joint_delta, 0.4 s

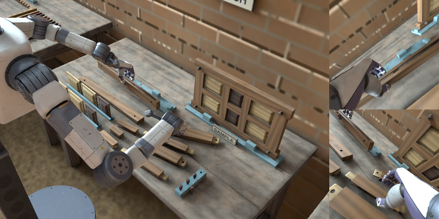R joints 9 53 -21 92 69 -48 -11, 512 -349 55, -6 16 -99, 93 36 0, 47, tips 15 16 124, 21 78 125, 4 78 125, -12 78 122, -27 80 109. L joints 64 29 -91 88 34 -53 73, 604 55 87, -2 -13 -99, -99 12 0, 20, tips 16 -28 124, 21 -64 125, 4 -63 125, -12 -61 122, -27 -60 109. Torso joints 739. Base. Camera -209 -1052 1098, 52 54 -66, 72 -69 1

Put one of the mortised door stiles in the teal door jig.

R499501501502500501501499t499500500i500499500m500500500r500500500 L529434503343580551422485t500478493i499512497m500505498r500504499l499501500
